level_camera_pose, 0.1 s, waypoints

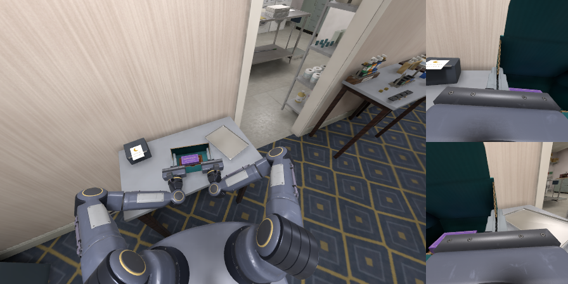R -22 686 507, -20 -9 98, 98 0 20, 2. L -212 686 467, -21 -10 97, 98 -1 21, 2. Base. Head -12 50. Camera 785, 0 77 64, 100 0 0
R494671377480491598598500520002 L447671367479490597598499521002 B500500500 E500500

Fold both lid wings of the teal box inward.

R494671377481493598598500519000 L447671367479492597598499521036 B500499500 E499497
